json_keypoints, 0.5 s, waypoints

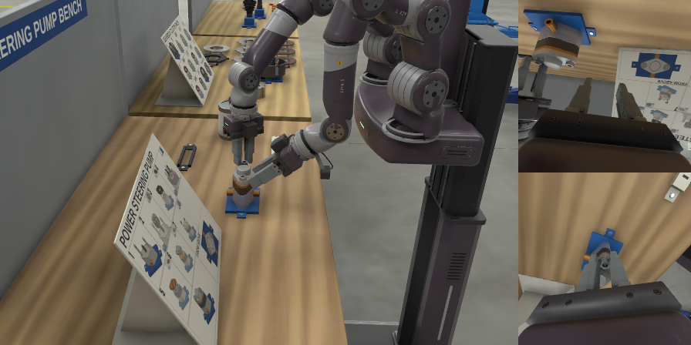R 455 71 105, 0 1 -100, -85 -53 -1, 22. L 413 247 148, 75 -13 -65, 17 99 0, 45. Base. Camera 394 1339 729, 1 -89 -46, -100 -3 2
{"right": {"points": [454.5, 70.2, 225.1, 472.9, 82.4, 105.2, 436.9, 60.1, 104.9]}, "left": {"points": [323.4, 263.0, 226.3, 418.9, 279.5, 148.3, 407.7, 214.9, 148.5]}, "base": [0.0, 0.0, 0.000]}

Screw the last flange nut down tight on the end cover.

{"right": {"points": [456.4, 72.5, 225.2, 467.6, 91.4, 105.3, 446.2, 54.9, 105.1]}, "left": {"points": [323.4, 262.9, 226.3, 418.9, 279.5, 148.3, 407.7, 214.9, 148.5]}, "base": [0.0, 0.1, 0.000]}
